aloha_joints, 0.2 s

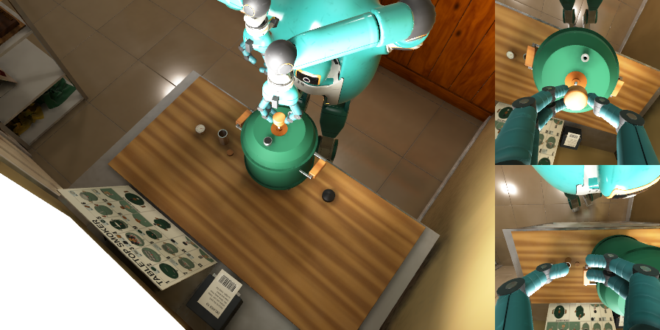R joints 150 76 -95 130 137 -85 6, 257 -145 1173, 1 0 -100, 31 95 0, 22, tips 0 -20 130, 12 18 130, -12 19 131. L joints 151 33 -112 75 -34 84 144, 427 -26 1204, 1 1 -100, 5 100 1, 25, tips 0 21 145, 12 -21 146, -12 -21 147. Torso joints 472. Base. Camera 959 131 2087, -38 -20 -90, -34 94 -6
[2.632, 0.581, -1.958, 1.316, -0.596, 1.470, 2.511, 0.20, 0.000, 0.021, 0.145, 0.012, -0.021, 0.146, -0.012, -0.021, 0.147, 2.617, 1.333, -1.665, 2.277, 2.385, -1.476, 0.109, 0.17, 0.000, -0.020, 0.130, 0.012, 0.018, 0.130, -0.012, 0.019, 0.131, 0.472, 0.000, 0.000, 0.000]

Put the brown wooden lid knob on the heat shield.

[2.626, 0.600, -1.957, 1.369, -0.603, 1.423, 2.519, 0.08, 0.000, -0.004, 0.134, 0.012, -0.001, 0.139, -0.012, 0.000, 0.139, 2.617, 1.332, -1.665, 2.277, 2.386, -1.475, 0.110, 0.17, 0.000, -0.021, 0.130, 0.012, 0.019, 0.130, -0.012, 0.019, 0.131, 0.472, 0.000, 0.000, 0.000]
